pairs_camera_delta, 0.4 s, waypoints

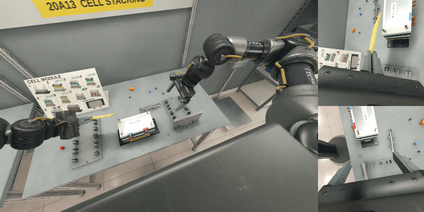R 72 -35 595, -44 55 71, -33 -84 43, 110. L -334 63 553, 33 -11 94, 14 99 6, 3. Base. Camera 1601, 0 -59 -81

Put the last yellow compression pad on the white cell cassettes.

R: position x=+0 y=+0 z=+0 | L: position x=+109 y=+12 z=+14 rotation rx=+26.9 ry=-6.4 rz=+2.0 grip=-3 | base forward=+0 left=+0 turn_left=+0.0
